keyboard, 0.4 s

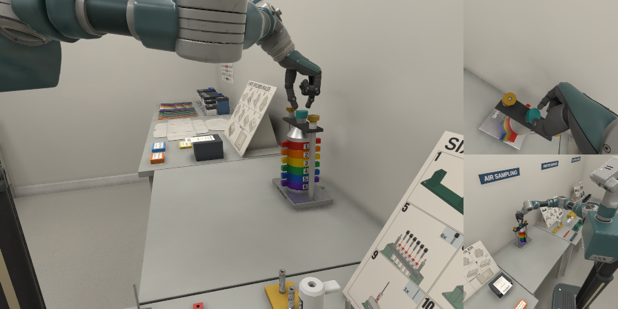R 178 129 796, 0 100 0, 98 0 19, 10, tips 15 28 124, 15 64 126, 7 44 74, -10 40 66, -21 39 60. Base. Camera 388, -2 31 95, 100 5 0

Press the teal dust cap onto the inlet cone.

> f11 x9 thumb 0 5 0 index 1 -4 0
